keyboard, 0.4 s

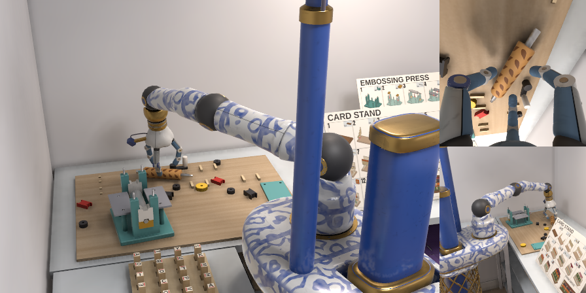R -195 876 1730, 4 99 17, 17 -17 97, 65, tips 0 -39 147, 36 21 147, -35 21 147. Base. Camera 935, 0 43 91, 100 1 0

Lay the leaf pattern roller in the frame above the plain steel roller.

> d1 f23 w5 x1
